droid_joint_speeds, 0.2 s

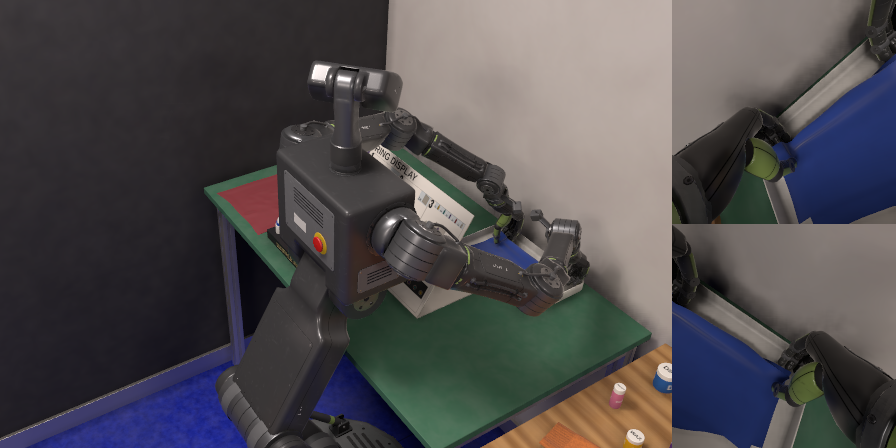R joints 58 19 -66 58 -131 57 -144, 625 -112 28, -18 13 -98, 98 7 -17, 26, tips 15 26 124, 21 67 125, 4 67 125, -12 68 121, -28 70 109. L joints 81 12 -116 55 74 -44 53, 623 92 26, -18 4 -98, -98 8 18, 27, tips 15 -26 124, 21 -68 126, 4 -68 125, -13 -68 121, -27 -70 109. Torso joints 475. Base. Camera -714 -1121 1347, 43 68 -59, 85 -53 1

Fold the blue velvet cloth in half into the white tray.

[0.01, 0.00, 0.00, 0.01, 0.00, 0.01, 0.01, 0.72, 0.000, 0.000, 0.000, 0.000, 0.000, 0.000, 0.000, 0.000, 0.000, 0.000, 0.000, 0.000, 0.000, 0.000, 0.000, 0.01, 0.01, 0.00, 0.01, 0.00, -0.01, 0.00, 0.72, 0.000, 0.000, 0.000, 0.000, 0.000, 0.000, 0.000, 0.000, 0.000, 0.000, 0.000, 0.000, 0.000, 0.000, 0.000, 0.000, 0.000, 0.000, 0.00]
